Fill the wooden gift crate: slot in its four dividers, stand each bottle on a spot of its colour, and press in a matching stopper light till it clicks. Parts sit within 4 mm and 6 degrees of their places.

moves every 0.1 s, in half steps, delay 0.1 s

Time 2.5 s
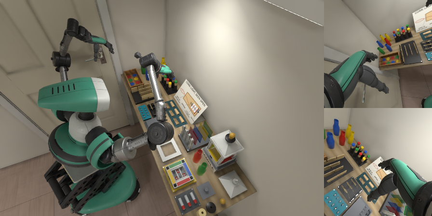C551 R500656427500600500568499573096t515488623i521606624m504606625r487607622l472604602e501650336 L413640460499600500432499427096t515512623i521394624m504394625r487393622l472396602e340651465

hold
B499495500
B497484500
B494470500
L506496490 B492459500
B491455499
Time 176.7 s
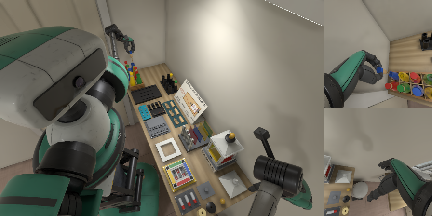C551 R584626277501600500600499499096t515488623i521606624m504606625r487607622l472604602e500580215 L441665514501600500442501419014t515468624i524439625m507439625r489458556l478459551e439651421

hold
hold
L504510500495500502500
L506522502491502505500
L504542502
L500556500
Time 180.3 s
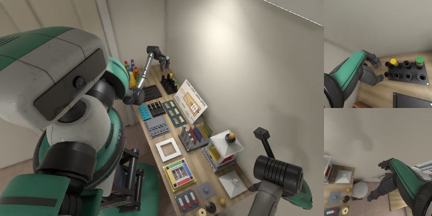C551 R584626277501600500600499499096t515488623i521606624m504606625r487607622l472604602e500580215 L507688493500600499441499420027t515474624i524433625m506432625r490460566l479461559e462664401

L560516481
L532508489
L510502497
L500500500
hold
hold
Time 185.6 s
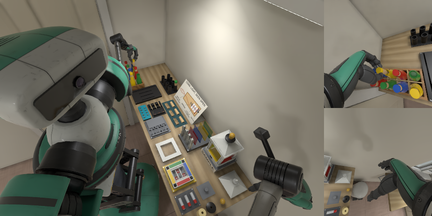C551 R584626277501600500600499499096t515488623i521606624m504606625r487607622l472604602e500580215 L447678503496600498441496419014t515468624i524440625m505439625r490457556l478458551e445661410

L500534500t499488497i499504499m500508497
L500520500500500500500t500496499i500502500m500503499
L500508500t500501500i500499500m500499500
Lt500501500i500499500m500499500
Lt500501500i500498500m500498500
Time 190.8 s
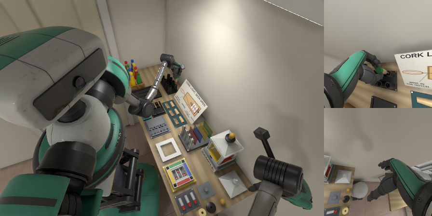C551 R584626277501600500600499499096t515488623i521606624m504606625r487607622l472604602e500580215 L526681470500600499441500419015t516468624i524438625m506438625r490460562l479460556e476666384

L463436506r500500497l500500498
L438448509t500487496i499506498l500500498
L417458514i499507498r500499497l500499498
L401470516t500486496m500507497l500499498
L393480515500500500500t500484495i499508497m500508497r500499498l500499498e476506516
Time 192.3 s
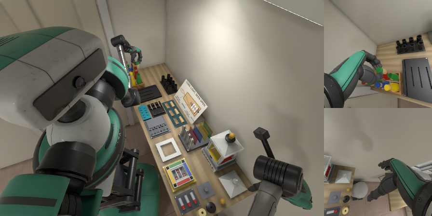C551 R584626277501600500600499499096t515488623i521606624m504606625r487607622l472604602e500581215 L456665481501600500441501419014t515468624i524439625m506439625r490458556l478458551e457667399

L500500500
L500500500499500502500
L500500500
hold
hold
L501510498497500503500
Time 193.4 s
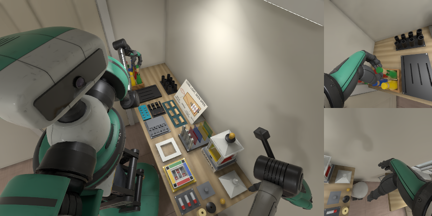C551 R584626277501600500600499499096t515488623i521606624m504606625r487607622l472604602e500581215 L456676481497600496441495419014t515468624i524439625m506439625r490458556l478458551e456669394

L498538499
L499532497t500489496i499506498m500507497r500499500
L501520498t500496499i500502499m500502499
L500508500t500501500i500499500m500499500r500501500
Lt500501500i500498500m500498500r500501500
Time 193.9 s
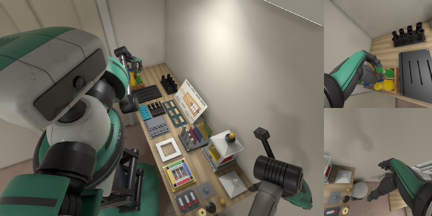C551 R584626277501600500600499499096t515488623i521606624m504606625r487607622l472604602e500581215 L456684480497600497442496419015t515469624i524438625m506438625r490457556l478458551e456670391

L500500500t500501500i500498500m500498500
Lt500502500i500498500m500498500
Lt500504500i500496500m500496500
Lt500503500i500497500m500497500
Lm500497500r500500503l500501504
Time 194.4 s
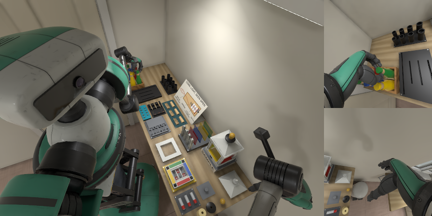C551 R584626277501600500600499499096t515488623i521606624m504606625r487607622l472604602e500581215 L456684480497600497442496419024t514473624i524434625m506434625r490458556l478458551e456670391

L500498500501502498500t500501500i500499500r500501503l500501503
L498490499505506493500r500501507l501502506e506498500
L498480499510510491500l500501503
L496472498516516487500l500500503
L496470498518518483500t501501500r500500502l500500502
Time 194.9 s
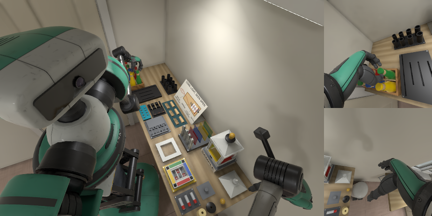C551 R584626277501600500600499499096t515488623i521606624m504606625r487607622l472604602e500580215 L456681481502600502437503423026t514473624i524433625m506432625r490460563l478460557e457670391

L496474498517516485500r500500502
L498478499513512488500
L498488499507508494500r500500502l501500501
hold
hold
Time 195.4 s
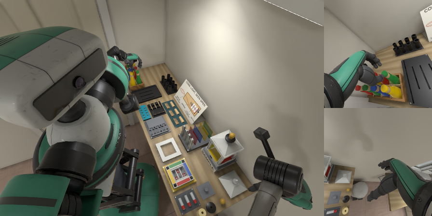C551 R584626277501600500600499499096t515488623i521606624m504606625r487607622l472604602e500580215 L456676481513598512429518432027t515474624i524433625m506432625r491460566l479460559e456670391

Ll500501501
Li500499501
Lt515496501i501488502m500495502r500500501
Lt539476492i502464498m501476504r499500517l501502505
Lt550456477i502444486m500444498r495474548l497493528
Lt537441461i501439472m499432484r490422547l487458544
Lt504440454i500463479m498446479r493402517l477424526
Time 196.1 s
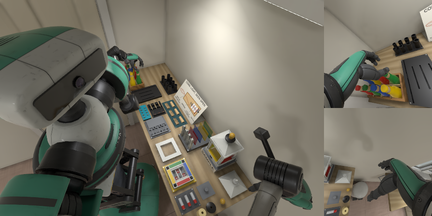C551 R584626277501600500600499499096t515488623i521606624m504606625r487607622l472604602e500580215 L456676481513598512429518432040t561446613i526388620m507394629r489452601l481460577e456670391

Lt487460469i500483487m498472482r497423488l482427501
Lt489482486i500494495m499489491l492456485
Lt495499501i497507506m499501500r500490492l499488492
Lt499514509i491537523m499537517r501519512l500505503
Lt491528513i491570527m500586505r503567515l507539514
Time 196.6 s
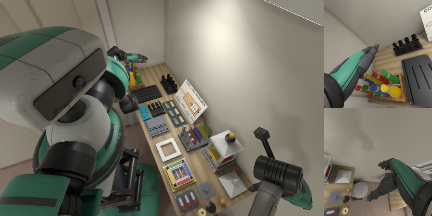C551 R584626277501600500600499499096t515488623i521606624m504606625r487607622l472604602e500580215 L456676481513598512429518432024t558399577i525364605m504355610r483360602l457383591e456670392

Lt479540509i495578515m502594470r507595483l517571494
Lt468545497i499558501m502564450r506577454l518567469
Lt475531494i500529496m502523460r505536453l507541459
Lt484519493l504511471
Lt493507497i500503499m500501496r500501493l504501489
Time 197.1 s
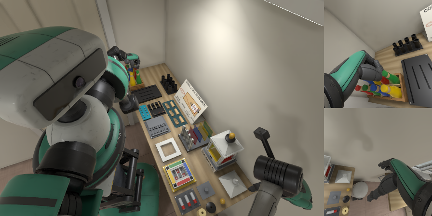C551 R584626277501600500600499499096t515488623i521606624m504606625r487607622l472604602e500580215 L456676481513598512429518432000t526451583i517449626m506456577r490460573l476461567e456670391

L500500500i500502500r500499495l502500495
L499510502t498502499i500502499
L499522502503498499500
L499530502
L499532502500500500500
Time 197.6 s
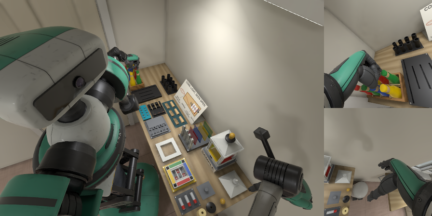C551 R584626277501600500600499499096t515488623i521606624m504606625r487607622l472604602e500580215 L456679481514598513430519431000t521456580i518454624m506456575r490459566l478462560e456671389

L497530501i500498501
L496534498
L497534501
L499530502
L501510503i499498501e506500500
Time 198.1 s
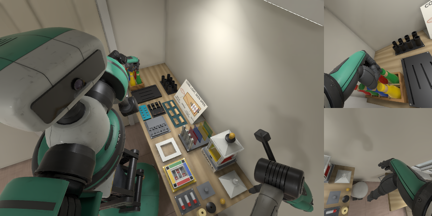C551 R584626276501600500600499499096t515488623i521606624m504606625r487607622l472604602e500580215 L456681481514598515430521432000t521456580i518453624m506456575r490459566l478462560e456671389

L500490500e505498509
L491474496
L477466488
L459478479i500499500
L449492477
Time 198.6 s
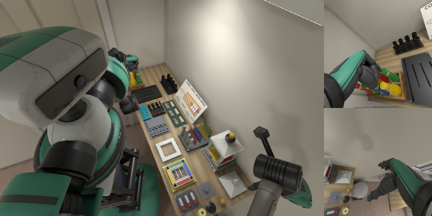C551 R584626278501600500600499499096t515488623i521606624m504606625r487607622l472604602e500581215 L453677480513598513430519431000t521456580i517453624m506456575r490459566l478462560e455670391

L457508483
L476520490i500498501
L488528497i500498501
L496532500
L498532499
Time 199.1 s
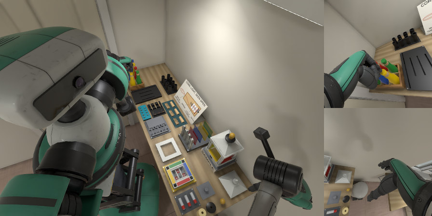C551 R584626277501600500600499499096t515488623i521606624m504606625r487607622l472604602e500581215 L444681476514598513430519432000t521456580i518453624m506456575r490459566l478462560e452672388

L498534499i499499500
L497536501
L499532502i499499500
L501510503e508500501
L501488503
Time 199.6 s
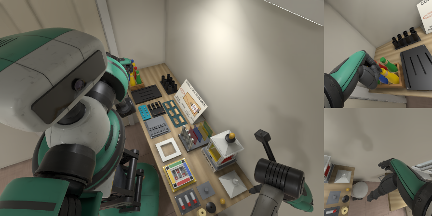C551 R584626276501600500600499499096t515488623i521606624m504606625r487607622l472604602e500581215 L444681476514598515430521432000t521456580i517454624m506456575r490459566l478462560e452672388

L497474512
L490466524500500500500i500498501
L483478536
L481492546
L486508540
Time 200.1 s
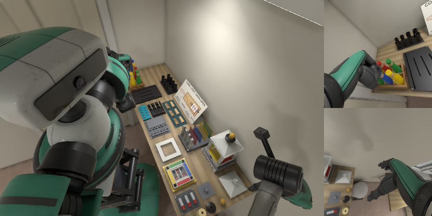C551 R584626277501600500600499499096t515488623i521606624m504606625r487607622l472604602e500581215 L442676482514598513430519432000t521456580i517452625m506456575r490459566l478462560e448669397

L492520525
L495526511
L497530503
L498530499
L499534497
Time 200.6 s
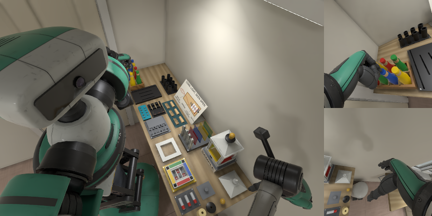C551 R584626277501600500600499499096t515488623i521606624m504606625r487607622l472604602e500581215 L440681488514598514430520432000t521456580i517451625m506456575r490459566l478462560e447668398

L498534499i500502499
L499530502
L501510503e506500500
L504490502e506496507
L512476507i500504499
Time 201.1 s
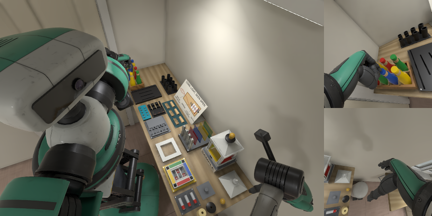C551 R584626277501600500600499499096t515488623i521606624m504606625r487607622l472604602e500581215 L440681487514598514430520431000t521456580i517451624m506456575r490459566l478462560e448668398

L523466512i500503499
L537476515i500501500
L544492520i500498501
L536510519
L523520514
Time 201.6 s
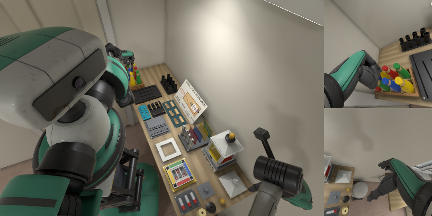C551 R584626277501600500600499499096t515488623i521606624m504606625r487607622l472604602e500580215 L448676491514598513430519432000t521456580i517453624m506456575r490459566l478462560e450667401

L510528506
L502530501
L498530499
L496534498
L498534499
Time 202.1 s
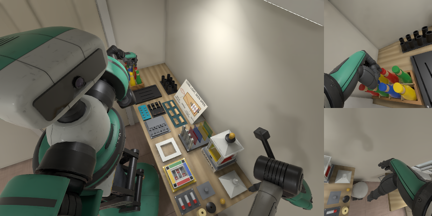C551 R584626277501600500600499499096t515488623i521606624m504606625r487607622l472604602e500580215 L450681493514598514430520432000t521456580i517452625m506456575r490459566l478462560e451667399

L500530500
L500510500
L499488502e505496509
L497474512
L491468522
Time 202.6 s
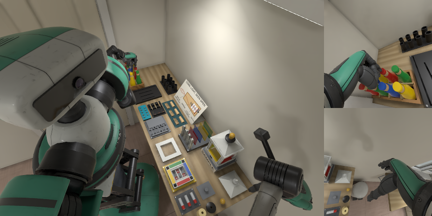C551 R584626277501600500600499499096t515488623i521606624m504606625r487607622l472604602e500581215 L450680493514598513430519431000t521456580i518452625m506456575r490459566l478462560e451666401

L484478534
L480492544
L484508539
L489516526
L495512511
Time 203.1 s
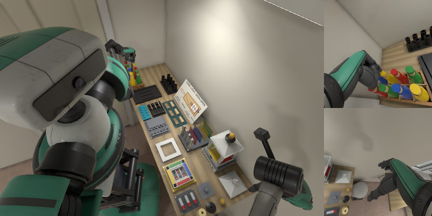C551 R584626277501600500600499499096t515488623i521606624m504606625r487607622l472604602e500580215 L446678502514598513430519432000t521456580i518452625m506456575r490459566l478462560e447662409

hold
hold
hold
L500502500
L500506500
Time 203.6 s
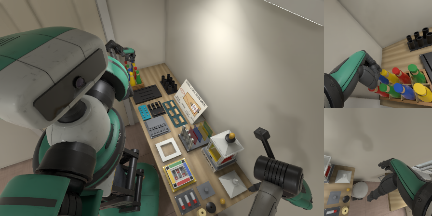C551 R584626277501600500600499499096t515488623i521606624m504606625r487607622l472604602e500580215 L446679503514598513430519431000t521456580i518452625m506456575r490459566l478462560e447662409

L498516499
L498526499
L499530502
L498536499497500501500
L498536499
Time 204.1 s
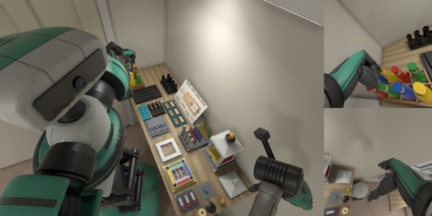C551 R584626276501600500600499499096t515488623i521606624m504606625r487607622l472604602e500580215 L446681503514598515430520432000t521456580i517452625m506456575r490459566l478462560e447662408

L499532502
L501514503
L500490500i499500500
L491476496i499500500
L476468490
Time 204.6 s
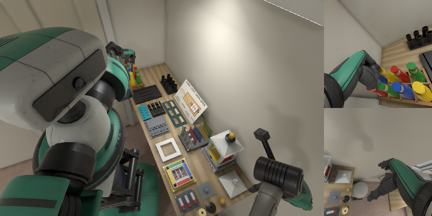C551 R584626277501600500600499499096t515488623i521606624m504606625r487607622l472604602e500581215 L445680503514598512430519431000t521456580i517452625m506456575r490459566l478462560e446662409

L462478478
L454492475e489502495
L462508482
L476520490
L488530497
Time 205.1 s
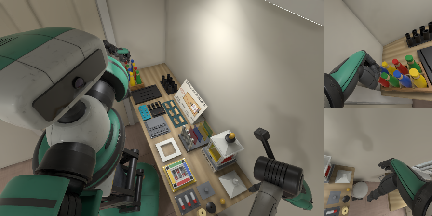C551 R584626277501600500600499499096t515488623i521606624m504606625r487607622l472604602e500580215 L436678498514598513430519431000t521456580i517452625m506456575r490459566l478462560e443663407

L496532500
L500530500
L499536497
L498538499i500501500
L499534502
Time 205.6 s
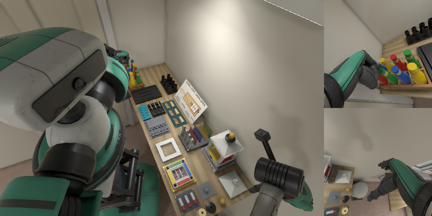C551 R584626276501600500600499499096t515488623i521606624m504606625r487607622l472604602e500580215 L435681498514598515430520432000t521456580i517450625m506456575r490459566l478462560e443663407

L501514503i500502499
L501492503i500503499
L497478512
L490468524i500501500
L483476536i500499500
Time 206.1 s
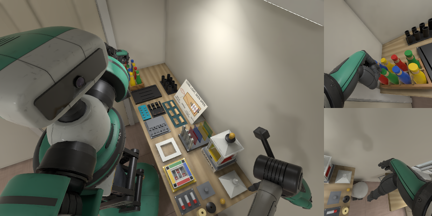C551 R584626278501600500600499499096t515488623i521606624m504606625r487607622l472604602e500580215 L434679500513598512430518431000t521456580i517453624m506456575r490459566l478462560e441661410

L477492545
L482508540
L487520527i500498501
L495528513i500498501
L498530504e507502499
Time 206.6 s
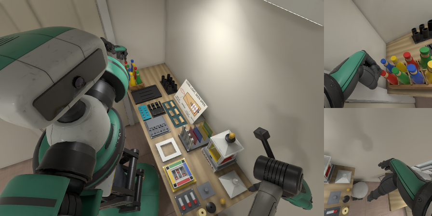C551 R584626277501600500600499499096t515488623i521606624m504606625r487607622l472604602e500580215 L430680509514598512430518431000t521456580i518454624m506456575r490459566l478462560e437656416

L498530499
L499536497i499499500
L498536499
L499532502
L500512500i500499500
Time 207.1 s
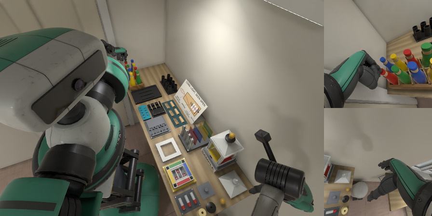C551 R584626276501600500600499499096t515488623i521606624m504606625r487607622l472604602e500580215 L430681509514598514430520432000t521456580i517454624m506456575r490459566l478462560e437656416

L503490499
L513476505
L526468511i500499500
L540476514
L550490520i500499500
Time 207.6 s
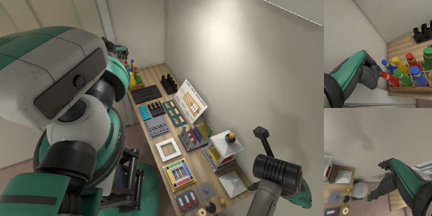C551 R584626277501600500600499499096t515488623i521606624m504606625r487607622l472604602e500580215 L433677511513598512430518431000t521457580i518455623m506456575r490459566l478462560e439655417

L542508519i499497501
L525522512
L511530505i499496501
L502530501i500498501
L498530499
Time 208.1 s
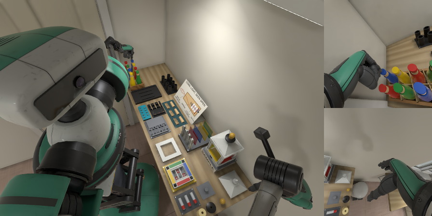C551 R584626277501600500600499499096t515488623i521606624m504606625r487607622l472604602e500580215 L441681514513598513430518431000t521456580i518454624m506456575r490459566l478462560e441655417

L498536499
L498538499i499498501
L499532502
L499512502
L500490500i499497501
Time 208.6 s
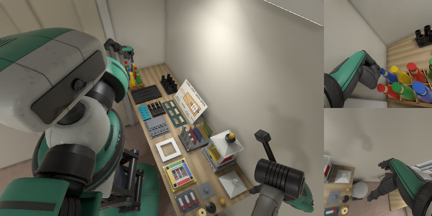C551 R584626276501600500600499499096t515488623i521606624m504606625r487607622l472604602e500581215 L441681514514598514430520432000t521456580i517454624m506456575r490459566l478462560e441655417

L500472500
L501458498e507492509
L500470496i500501500
L501488498
hold
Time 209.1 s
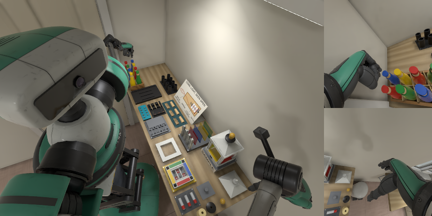C551 R584626277501600500600499499096t515488623i521606624m504606625r487607622l472604602e500581215 L441675514513598513430518431000t521456580i517452625m506456575r490459566l478462560e442654419

hold
hold
hold
L484492481500496500500
L468482463500492500500
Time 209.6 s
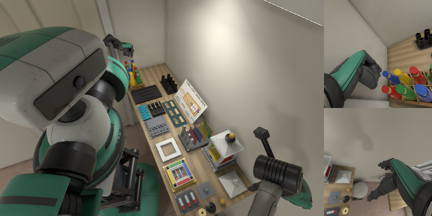C551 R584626277501600500600499499096t515488623i521606624m504606625r487607622l472604602e500581215 L441675514513598512430518431000t521456580i517452624m506456575r490459566l478462560e442655418

L454476449501490498500
L445472439501488498500
L442470435500486500500
L444470436500486500500
L453474446500488500500
